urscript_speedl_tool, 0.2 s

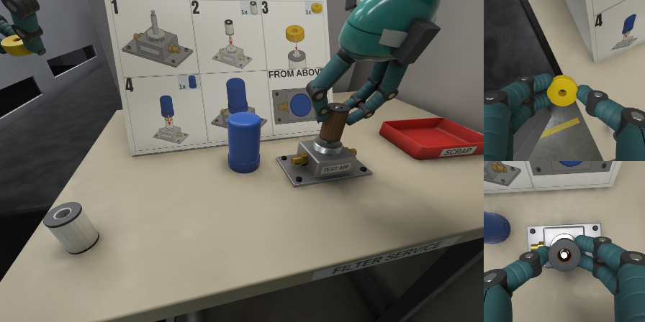R 139 118 290, -7 93 35, 97 -1 22, 24, tips 0 -22 145, 12 19 146, -12 20 146. L -271 25 291, -3 94 34, 96 12 -26, 24, tips 0 21 145, 12 -20 146, -12 -21 146. Base. Head 0 35. Camera 220, 0 58 82, 100 0 0

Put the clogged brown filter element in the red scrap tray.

speedl(in_tool([0.037, 0.001, -0.098, 0.00, 0.00, 0.00]), a=5) # right
rq_move(236) # right
set_thumb([0.000, 0.000, 0.000]) # right
set_index([0.000, 0.000, 0.000]) # right
set_middle([0.000, 0.000, 0.000]) # right
speedl(in_tool([0.000, 0.000, 0.000, 0.00, 0.00, 0.00]), a=5) # left
rq_move(235) # left
set_thumb([0.000, 0.000, 0.000]) # left
set_index([0.000, 0.000, 0.000]) # left
set_middle([0.000, 0.000, 0.000]) # left
set_base([0.000, 0.000, 0.00])
set_head([0.00, 0.00])
